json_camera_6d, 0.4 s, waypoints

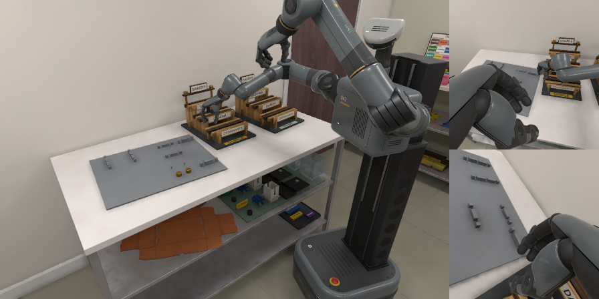R -70 -145 1450, -2 88 48, -93 -18 31, 34, tips 17 22 123, 26 72 125, 6 72 124, -13 40 67. L 168 -296 957, 32 53 79, 90 9 -42, 29, tips 17 -24 123, 26 -70 125, 6 -70 124, -15 -70 121. Base. Camera 728, -3 -88 -48
{"right": {"position": [-0.070, -0.145, 1.450], "rotation": [-0.356, 0.444, -0.822, -0.934, -0.184, 0.306], "gripper": 0.034, "thumb": [0.017, 0.022, 0.123], "index": [0.026, 0.072, 0.125], "middle": [0.006, 0.072, 0.124], "ring": [-0.013, 0.040, 0.067]}, "left": {"position": [0.168, -0.296, 0.957], "rotation": [0.294, -0.845, 0.448, 0.901, 0.088, -0.424], "gripper": 0.029, "thumb": [0.017, -0.024, 0.123], "index": [0.026, -0.070, 0.125], "middle": [0.006, -0.070, 0.124], "ring": [-0.015, -0.070, 0.121]}, "base": [0.000, 0.000, 0.000]}

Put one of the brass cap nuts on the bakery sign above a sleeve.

{"right": {"position": [-0.125, -0.042, 1.351], "rotation": [-0.243, 0.468, -0.850, -0.970, -0.127, 0.207], "gripper": 0.034, "thumb": [0.017, 0.021, 0.123], "index": [0.026, 0.071, 0.125], "middle": [0.006, 0.071, 0.124], "ring": [-0.013, 0.040, 0.067]}, "left": {"position": [0.168, -0.296, 0.957], "rotation": [0.294, -0.845, 0.447, 0.901, 0.088, -0.425], "gripper": 0.029, "thumb": [0.017, -0.024, 0.123], "index": [0.025, -0.069, 0.125], "middle": [0.006, -0.070, 0.124], "ring": [-0.014, -0.071, 0.121]}, "base": [0.000, 0.000, 0.000]}
